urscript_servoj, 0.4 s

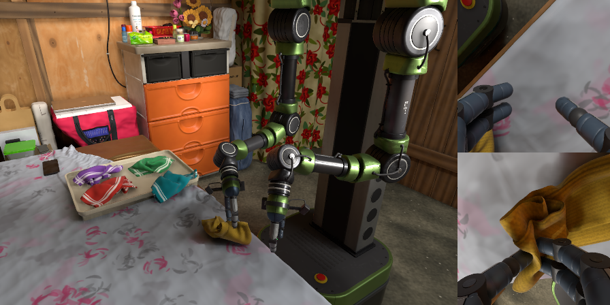R joints -12 -8 98 62 -59 106, 458 -3 554, 16 41 -90, -35 -83 -44, 1, tips 0 -9 146, 12 10 146, -12 8 148. L joints -18 -10 115 -34 -84 -122, 430 170 592, 0 0 -100, 74 67 0, 45, tips 0 32 146, 12 -30 146, -12 -30 147. Torso joints 398. Base. Camera 919 709 1192, -48 -77 -41, -85 53 0
servoj([-0.2122, -0.1455, 1.7108, 1.0770, -1.0242, 1.8555]) # right
rq_move(253) # right
set_thumb([0.000, -0.009, 0.146]) # right
set_index([0.012, 0.010, 0.146]) # right
set_middle([-0.012, 0.008, 0.148]) # right
servoj([-0.3205, -0.1736, 2.0045, -0.5976, -1.4627, -2.1307]) # left
rq_move(165) # left
set_thumb([0.000, 0.032, 0.146]) # left
set_index([0.012, -0.030, 0.146]) # left
set_middle([-0.012, -0.030, 0.147]) # left
set_torso([0.398])
set_base([0.000, 0.000, 0.0000])

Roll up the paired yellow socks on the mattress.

servoj([-0.0060, -0.1198, 1.5689, 1.4052, -1.3023, 1.5029]) # right
rq_move(255) # right
set_thumb([0.000, 0.019, 0.128]) # right
set_index([0.012, -0.012, 0.136]) # right
set_middle([-0.012, -0.017, 0.135]) # right
rq_move(164) # left
set_middle([-0.012, -0.031, 0.146]) # left
